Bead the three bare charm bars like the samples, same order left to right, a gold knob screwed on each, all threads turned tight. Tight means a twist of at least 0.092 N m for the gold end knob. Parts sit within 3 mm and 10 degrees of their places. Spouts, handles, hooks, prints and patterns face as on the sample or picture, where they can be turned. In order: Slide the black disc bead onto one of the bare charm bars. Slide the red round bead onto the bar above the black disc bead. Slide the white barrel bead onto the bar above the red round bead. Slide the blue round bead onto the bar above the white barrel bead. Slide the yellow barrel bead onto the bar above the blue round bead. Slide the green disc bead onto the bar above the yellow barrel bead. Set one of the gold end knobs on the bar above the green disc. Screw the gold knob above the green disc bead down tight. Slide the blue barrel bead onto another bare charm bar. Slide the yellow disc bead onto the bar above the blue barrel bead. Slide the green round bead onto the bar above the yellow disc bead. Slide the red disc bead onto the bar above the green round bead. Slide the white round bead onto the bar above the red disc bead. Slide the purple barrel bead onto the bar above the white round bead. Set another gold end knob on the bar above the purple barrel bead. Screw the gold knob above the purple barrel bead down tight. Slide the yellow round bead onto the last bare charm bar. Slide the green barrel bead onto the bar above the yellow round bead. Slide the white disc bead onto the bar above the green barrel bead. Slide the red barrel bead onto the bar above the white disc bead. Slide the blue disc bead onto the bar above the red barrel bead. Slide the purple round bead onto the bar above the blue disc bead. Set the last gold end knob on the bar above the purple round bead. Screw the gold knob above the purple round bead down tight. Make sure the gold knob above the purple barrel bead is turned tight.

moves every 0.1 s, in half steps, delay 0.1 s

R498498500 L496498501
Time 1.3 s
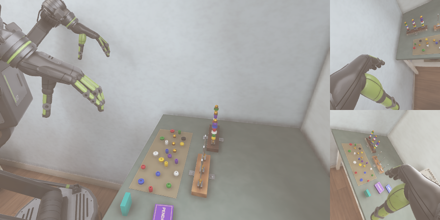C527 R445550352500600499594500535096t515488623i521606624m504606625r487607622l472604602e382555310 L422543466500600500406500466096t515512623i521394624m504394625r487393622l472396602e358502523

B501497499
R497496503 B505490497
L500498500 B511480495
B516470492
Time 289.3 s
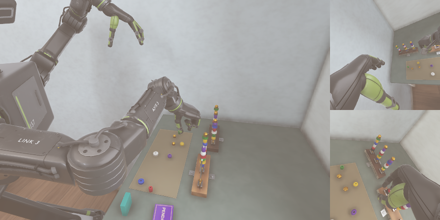C527 R515604407497600507592500540009t515529625i515564625m506543574r490540566l478539559e470562323 L464528442500600500403500477096t515512623i521394624m504394625r487393622l472396602e397508493

R462558568491500499500e502518572
R465562560493500498500e498524563
R473564542495500498500
R484554525497500497500
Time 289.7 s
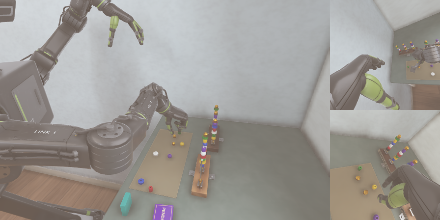C527 R508618421499600501592501540009t515529625i515564625m506543574r490540566l478539559e470567336 L464528442499600500403499477096t515512623i521394624m504394625r487393622l472396602e397508494

R492538512
R496522501
R499508498500500500500
hold
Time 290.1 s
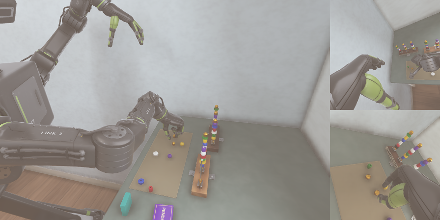C527 R506625424499600500592501540009t515529625i515564625m506543574r490540566l478539559e469571338 L464528442500600500403500477096t515512623i521394624m504394625r487393622l472396602e397508494

hold
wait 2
R499496496
R500496496
hold
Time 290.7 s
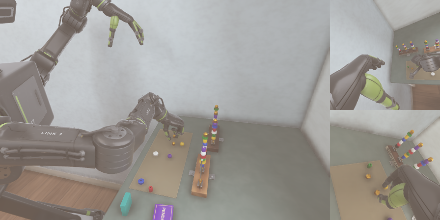C527 R506625423499600500592501540009t515529625i515564625m506543574r490540566l478539559e469571338 L464528442500600500403500477096t515512623i521394624m504394625r487393622l472396602e397508494

hold
hold
R497512499
R497528499
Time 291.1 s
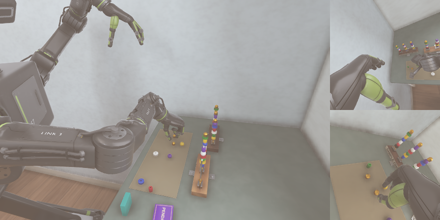C527 R507626423499600500592501540009t515529625i515564625m506543574r490540566l478539559e469571338 L464528442500600500403500477096t515512623i521394624m504394625r487393622l472396602e397508494

R497534499
R497528497t500507499i500496500
R497518497
R499508498i500496500
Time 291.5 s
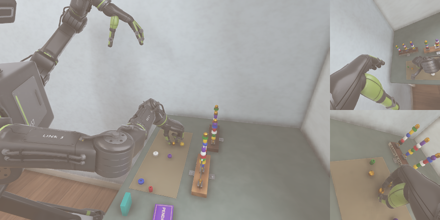C527 R506632423499600500592501540004t515534624i515562625m506543574r490540566l478539559e468575339 L464528442500600500403500477096t515512623i521394624m504394625r487393622l472396602e397508494

R499504498t500501500i500499500
Rt501502499i501496499m500500498r500500499l501500499
Rt501504499i501495499m500500497r500500497l501500498
Rt500504499m500500497
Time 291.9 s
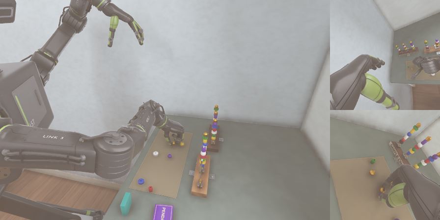C527 R507633423499600500592501540004t515534624i516561626m506544572r490540565l479539558e468575339 L464528442500600500403500477096t515512623i521394624m504394625r487393622l472396602e397508494

Rm500500497l500501498
hold
R499494496r500501498
R500472494e505480496
R503446490
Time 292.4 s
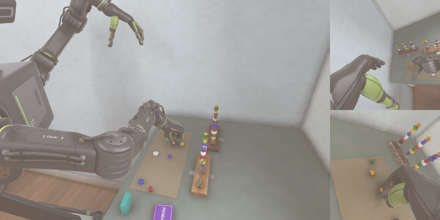C527 R506632423499600499592501540004t515534624i516561626m506544570r490541562l478540556e468573338 L464528442500600500403500477096t515512623i521394624m504394625r487393622l472396602e397508494

R510426477
R519420459
R528420444
R532428437
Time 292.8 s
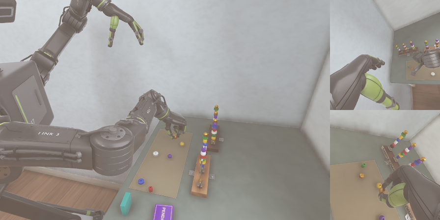C527 R510617417500600500592500540004t515534624i516561626m506544570r490541561l478540556e470565330 L464528442500600500403500477096t515512623i521394624m504394625r487393622l472396602e397508494

R534436432e500462444
R535442429
R538448426
R539452423
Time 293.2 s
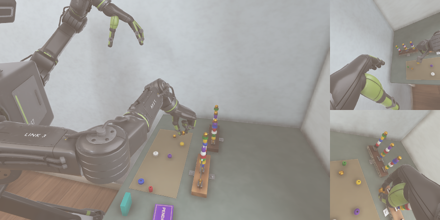C527 R518604402500600500592500540004t515534624i516561626m506544570r490541561l478540556e469559318 L464528442500600500403500477096t515512623i521394624m504394625r487393622l472396602e397508494

R541460421
R539466421
R536474431
R528484444
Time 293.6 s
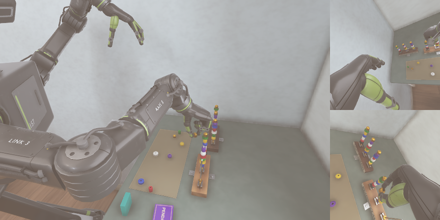C527 R527596385500600500592500540004t515534624i516561626m506544570r490541561l478540556e467557308 L464528442500600500403500477096t515512623i521394624m504394625r487393622l472396602e397508494

R518492463
R509496479e496496489
R501498491e498496494
Re499496498
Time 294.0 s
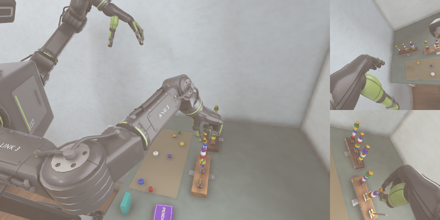C527 R531595378499600500592500540004t515534624i516561626m506544570r490541561l478540556e466556305 L464528442500600500403500477096t515512623i521394624m504394625r487393622l472396602e397508494

Rt501504499l501500499
hold
hold
hold
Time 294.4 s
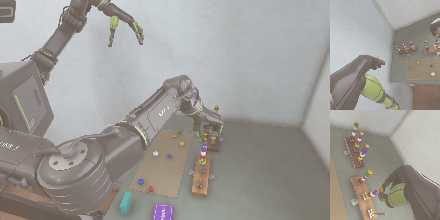C527 R530595378500600500592500540004t515534624i516561626m506544570r490541561l479540556e466556305 L464528442500600500403500477096t515512623i521394624m504394625r487393622l472396602e397508494

R498498501
R497500503
hold
hold
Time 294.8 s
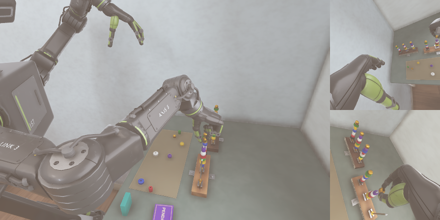C527 R530595379500600500592501540004t515534624i516561626m506544570r490541561l479540555e466556305 L464528442500600500403500477096t515512623i521394624m504394625r487393622l472396602e397508494

hold
R497500499
R497504499
R499508498
R499508498
R497508499
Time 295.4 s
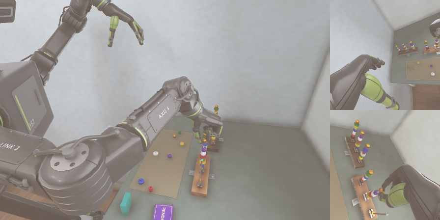C527 R530597378500600500592501540004t515534624i516561626m506544570r490541561l479540555e466557305 L464528442500600500403500477096t515512623i521394624m504394625r487393622l472396602e397508494

R497508499
R498508501
R498508501
R498508501
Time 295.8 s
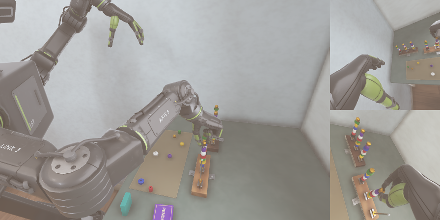C527 R530599378499600500592501540004t515534624i516561626m506544570r490541561l479540555e466558305 L464528442500600500403500477096t515512623i521394624m504394625r487393622l472396602e397508494

R497508499
R497506499
hold
hold
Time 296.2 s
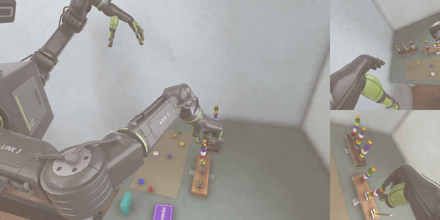C527 R530600378500600500592500540004t515534624i516561626m506544570r490541561l479540555e466558305 L464528442500600500403500477096t515512623i521394624m504394625r487393622l472396602e397508494

R497498499
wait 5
Rt500501499i500499499m500500501r500500501l500500501
Rt500496500i500504500m500500503r500500502l500500502
Rt498495500i501504500r500500503
Rt494497500i505503500m500500503r500500503l500500502
Rt490502500i510499500l501500502
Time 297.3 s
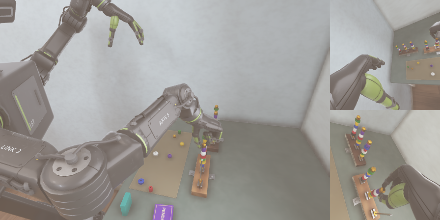C527 R530601378499600500592501540009t514530624i516565626m506544572r490541564l479540557e466558305 L464528442500600500403500477096t515512623i521394624m504394625r487393622l472396602e397508494

R498496501t488505500i511495500m500501502r500500502
Rt492507500i508494500m500501502r500500502l500500502
Rt498507500i502494500
Rt503507500i497494500m500500502l500500501
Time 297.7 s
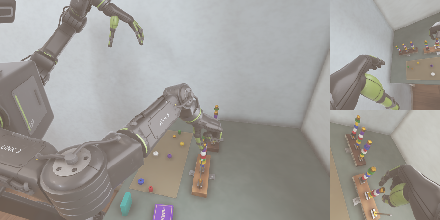C527 R530600378499600500592501540002t502535624i529560626m506544575r490541566l479540560e466558305 L464528442500600500403500477096t515512623i521394624m504394625r487393622l472396602e397508494

Rt506506500i496494499r500500501
Rt505503500i497496499
Ri497497499
Rt505501500i497498499l500500501
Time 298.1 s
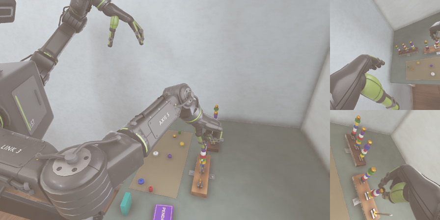C527 R530600378500600500592501540000t505539624i526557626m506544576r490541567l479540560e466558305 L464528442500600500403500477096t515512623i521394624m504394625r487393622l472396602e397508494

Rt506500500i496498499
Rt508500499i496498499r500500501
Rt508501499i495498499
Rt508502499i495497499m500500501
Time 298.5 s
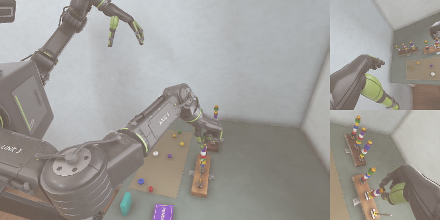C527 R530600378500600500592501540001t508536624i521560626m506544576r490541568l479540561e466558305 L464528442500600500403500477096t515512623i521394624m504394625r487393622l472396602e397508494

Rt508503499i496497499
hold
Rt504499500i498501500
Rt502496500i498504500
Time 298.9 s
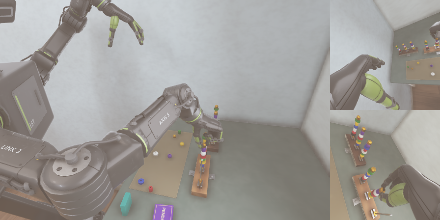C527 R530600378500600500592501540004t515534625i516561627m506544577r490541568l479540561e466558305 L464528442500600500403500477096t515512623i521394624m504394625r487393622l472396602e397508494

Rt501495499i499504499
Rt497497499i503503499
Rt491500500i509500500
Rt487504500i512496500
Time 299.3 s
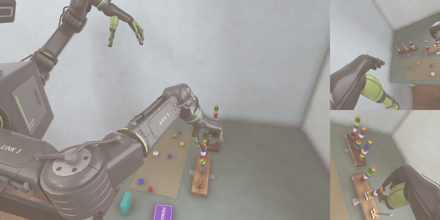C527 R530600378500600500592501540010t514530624i517565626m506544577r490541568l479540561e466558305 L464528442500600500403500477096t515512623i521394624m504394625r487393622l472396602e397508494

Rt488506500i510494500
Rt495507500i505494499
Rt501507500i499494499
Rt505507500i496494499
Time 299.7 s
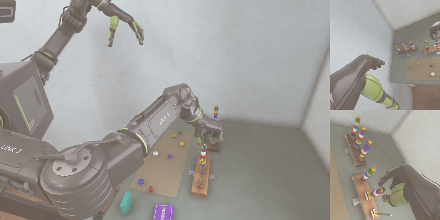C527 R530600378500600500592501540001t502536624i529559625m506544577r490541568l479540561e466558305 L464528442500600500403500477096t515512623i521394624m504394625r487393622l472396602e397508494

Rt506504500
Ri497497500
Ri497498499
Rt505501499i496498499
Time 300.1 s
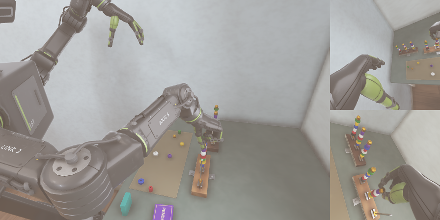C527 R530600378500600500592500540000t505539624i525557626m506544577r490541568l479540561e466558305 L464528442500600500403500477096t515512623i521394624m504394625r487393622l472396602e397508494

Rt507501499i496498499
Rt508501499i495498499
Rt508502499i495498499
R497498499t508503499i495497499
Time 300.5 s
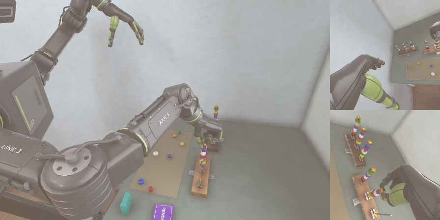C527 R530600378500600500592500540002t509535624i520560626m506544577r490541568l479540561e466558305 L464528442500600500403500477096t515512623i521394624m504394625r487393622l472396602e397508494

Rt507504499
Rt504500500i498500500
Rt503497500i499503500
Rt502495500i499504500
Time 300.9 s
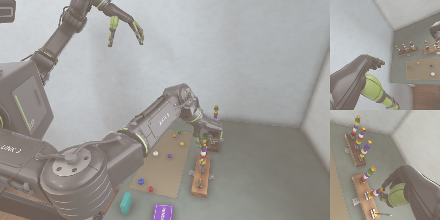C527 R530600378500600500592500540005t515534625i515562626m506544577r490541568l479540561e466558305 L464528441500600500403500477096t515512623i521394624m504394625r487393622l472396602e397508494

Rt499496500i501504500
Rt493499500i506501500
Rt488503500i511497500
Rt487506500i512494500
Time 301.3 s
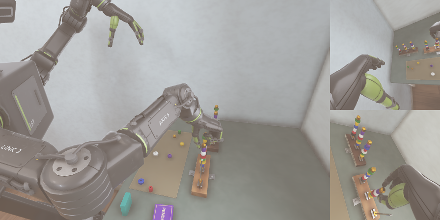C527 R530600378500600500592501540010t512530625i519565626m506544577r490541568l479540561e466558305 L464528442500600500403500477096t515512623i521394624m504394625r487393622l472396602e397508494

Rt492507499i507494499
Rt499507499i501494499
Rt504507500i497494499
Rt505506500i496494499
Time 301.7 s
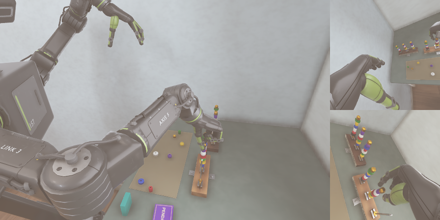C527 R530600378500600500592501540000t503538624i528558626m506544577r490541568l479540561e466558305 L464528442500600500403500477096t515512623i521394624m504394625r487393622l472396602e397508494

Rt505503500i497497499
Rt505501499
Rt506501499i497498499
Rt506500499i496498499
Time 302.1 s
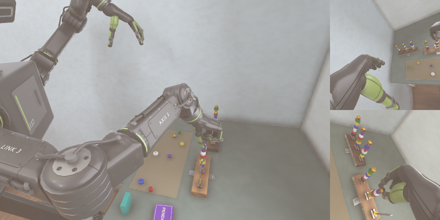C527 R530600378500600500592501540000t505539624i525557626m506544577r490541568l479540561e466558305 L464528442500600500403500477096t515512623i521394624m504394625r487393622l472396602e397508494

Rt507501500i495499499
Rt508502500i495498499
Rt508503499i495497499
Rt508503499i496496499
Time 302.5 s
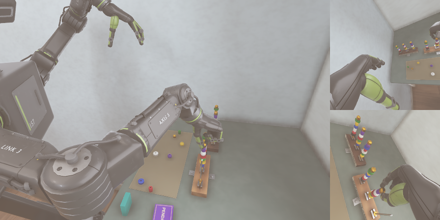C527 R530600378500600500592500540002t510535625i519561626m506544577r490541568l479540561e466558305 L464528442500600500403500477096t515512623i521394624m504394625r487393622l472396602e397508494

hold
Rt504498500i499501500
Rt502495500i499504500
hold
